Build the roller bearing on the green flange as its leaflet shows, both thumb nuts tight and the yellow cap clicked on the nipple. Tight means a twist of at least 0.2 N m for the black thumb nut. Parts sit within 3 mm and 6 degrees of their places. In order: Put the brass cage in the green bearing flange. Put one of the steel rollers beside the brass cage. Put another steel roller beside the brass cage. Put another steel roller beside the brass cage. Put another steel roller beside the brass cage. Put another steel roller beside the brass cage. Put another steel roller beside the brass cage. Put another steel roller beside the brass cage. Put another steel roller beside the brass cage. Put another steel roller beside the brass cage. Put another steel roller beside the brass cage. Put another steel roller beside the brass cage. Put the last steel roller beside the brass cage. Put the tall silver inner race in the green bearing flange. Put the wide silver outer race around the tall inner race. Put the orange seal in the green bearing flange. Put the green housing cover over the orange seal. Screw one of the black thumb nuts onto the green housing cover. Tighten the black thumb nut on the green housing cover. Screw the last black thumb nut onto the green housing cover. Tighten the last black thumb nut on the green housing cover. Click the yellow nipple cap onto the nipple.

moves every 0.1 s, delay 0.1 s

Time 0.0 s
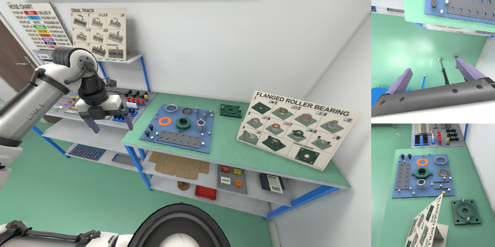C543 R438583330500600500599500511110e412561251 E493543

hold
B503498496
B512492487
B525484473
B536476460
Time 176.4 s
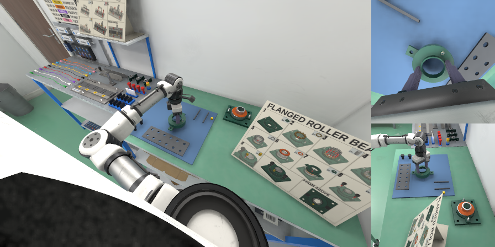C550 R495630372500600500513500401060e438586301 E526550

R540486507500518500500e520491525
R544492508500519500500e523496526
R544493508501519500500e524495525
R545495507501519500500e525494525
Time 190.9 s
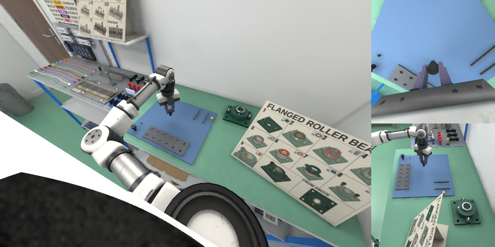C550 R488628381500600500585500552026e440586304 E526550

R545498508500480499500
R544498508500480500500
R544498508500481500500
R544498507500481500500
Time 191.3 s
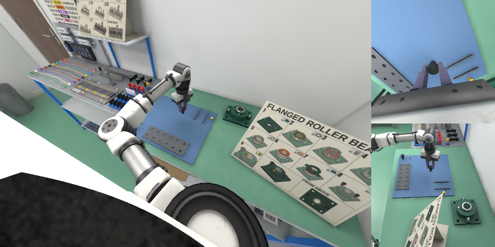C550 R504627384500600500570500572026e449585313 E526550

R545498508500480500500e526497522
R545498508500480500500e527496521
R544498508501480499500e528498520
R544498508501480499500e529499519
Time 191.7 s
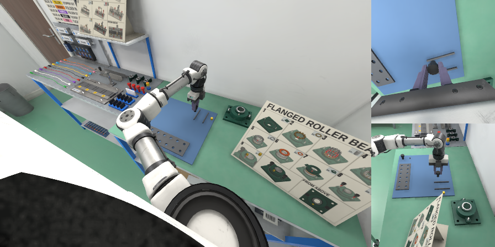C550 R522627387500600500547500588026e461585322 E526550

R544498508500480500500e533497520
R545498507500480500500e533497518
R545498507500480500500e535496517
R544498507500481500500e537497516
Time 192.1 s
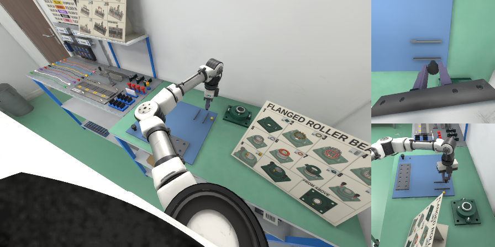C550 R541626390500600500519500598026e475583330 E526550

R544498508500481500500e538497514
R544498508501480500500e539496513
R544498508501480500500e540495511
R544499507501480499500e541496510
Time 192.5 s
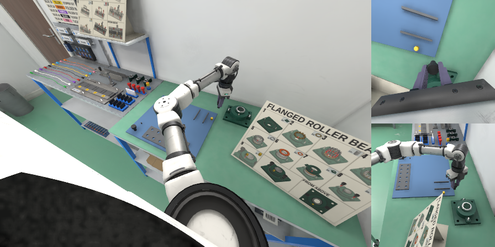C550 R561625394500600500488500599026e491581335 E526550

R542501507500481499500
R532505506500486500500
R521507504501491500500
R510506502
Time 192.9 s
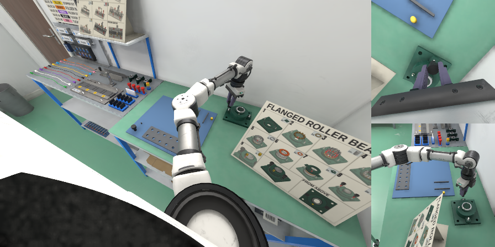C550 R573627395500600500470500595026e504581337 E526550

hold
R500500500500500500500
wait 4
R500501500
R500502500
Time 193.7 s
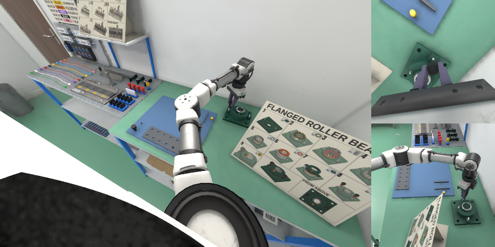C550 R574627396500600500469500595026e505582337 E526550

R500504500
R500505500
R500506500
R500506500
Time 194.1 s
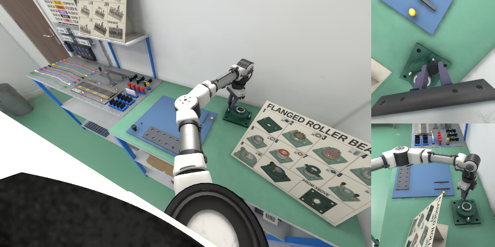C550 R574629396500600500469500595026e505583337 E526550

R500506500
R500506500
R500507500
R500508500
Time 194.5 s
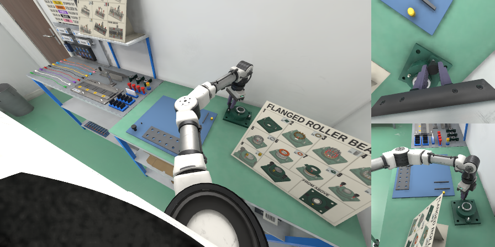C550 R573632396500600500469499595026e505584337 E526550

R500506500
R500500500
hold
hold
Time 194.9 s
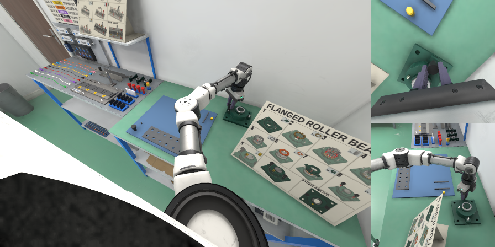C550 R573633396500600500469500595026e505585337 E526550

hold
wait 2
R501500499499522500500
R501501499499545500500
R501501499500557499500e499497501
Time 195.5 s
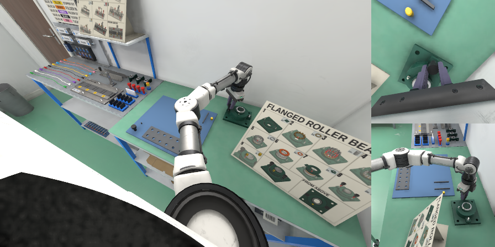C550 R573633396500600500489500599026e505585337 E526550

R501501499500557500500
R501501499500557500500
R501501499499557500500e501498500
R500501499500558500500
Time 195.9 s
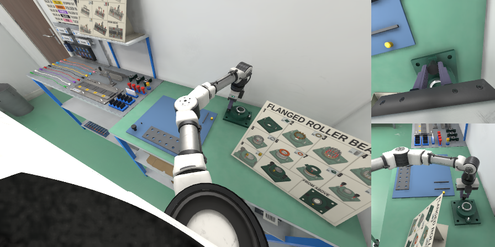C550 R573633396500600500572500570026e505583337 E526550

R500501499500558500500e500496501
R500501499500557500500
R500501498500557500500
R500501498500557500500e500496501
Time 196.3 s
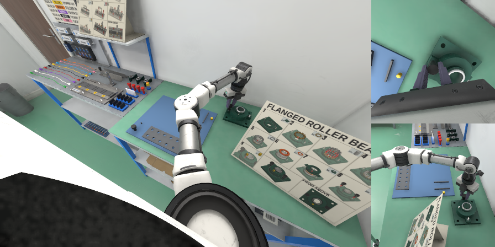C550 R573633396500600500600500506026e505582337 E526550

R500501498500558500500
R500501499500558500500
R500501499500557500500e500500500
R500501499500557500500
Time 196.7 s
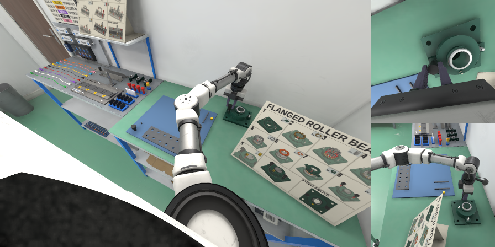C550 R574633396500600500572500431026e505582337 E526550

R500501499500557500500e498497499
R500501499501557500500
R500501499501557500500
R499501499501558500500e497499500
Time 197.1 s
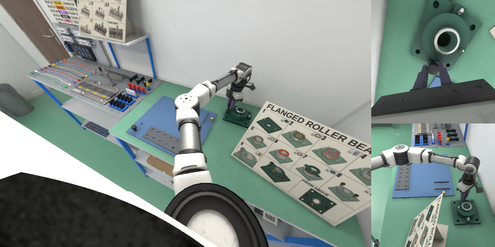C550 R574633396500600500490500400026e505581337 E526550

R499501499501558500500
R499501499500557500500e498496500
R500501500500557500500
R500501500500557500500
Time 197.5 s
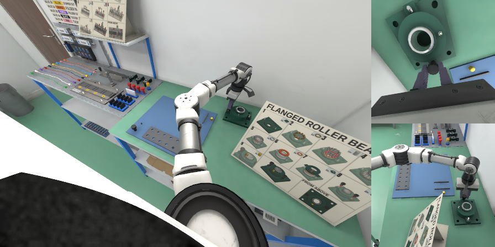C550 R574632396500600500427500431026e505579337 E526550

R500501500500557500500e498498499
R500501500500557499500
R500501500500557499500
R500501500501557499500e497500500
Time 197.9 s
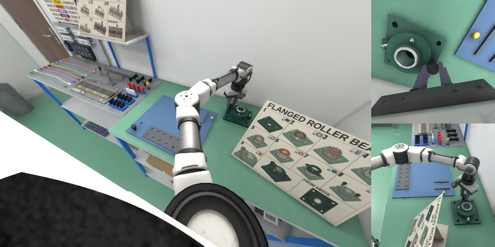C550 R573632396500600500401500516026e505579337 E526550

R500501500500554499500
R500501500500535499500
R501501500500514499500
hold
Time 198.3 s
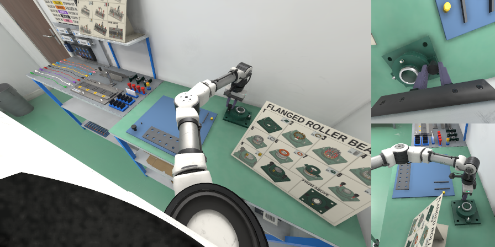C550 R573633396500600500421500562026e504580337 E526550

hold
R501501500500500500515
R500501500500500500509
hold
